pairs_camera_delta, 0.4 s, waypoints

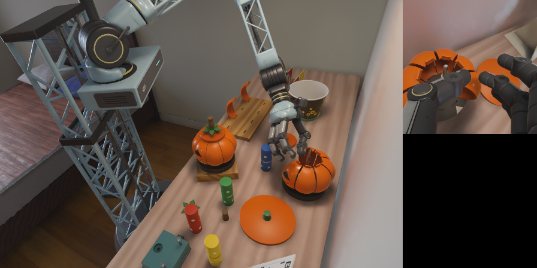R 327 56 857, 24 94 -23, -92 15 -36, 11, tips 0 -10 175, 30 51 178, 0 24 175, -30 50 178. Base. Camera 818, -14 -76 -64

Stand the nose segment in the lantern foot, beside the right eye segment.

position x=-51 y=-91 z=+109 rotation rx=+3.4 ry=+13.4 rz=+10.7 grip=-2 thumb thumb_x=+0 thumb_y=+0 thumb_z=+0 index index_x=+0 index_y=+1 index_z=+1 middle middle_x=+0 middle_y=-1 middle_z=+2 ring ring_x=+0 ring_y=+0 ring_z=+0 | base forward=+0 left=+0 turn_left=+0.0
